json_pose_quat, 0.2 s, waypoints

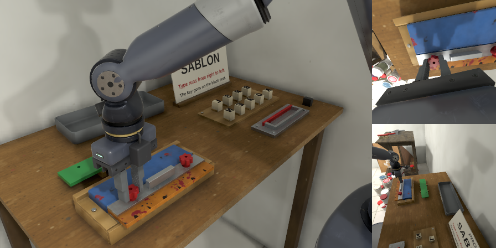R 450 326 72, 0 0 -100, 17 -98 0, 26. Base. Camera 44 571 455, 64 -61 -47, -69 -72 -1
{"arm": {"position": [0.450, 0.326, 0.072], "rotation": [0.001, -0.996, -0.087, 0.000], "gripper": 0.026}, "base": [0.000, 0.000, 0.000]}

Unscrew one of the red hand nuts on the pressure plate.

{"arm": {"position": [0.450, 0.327, 0.071], "rotation": [-0.004, -0.975, -0.224, 0.001], "gripper": 0.016}}
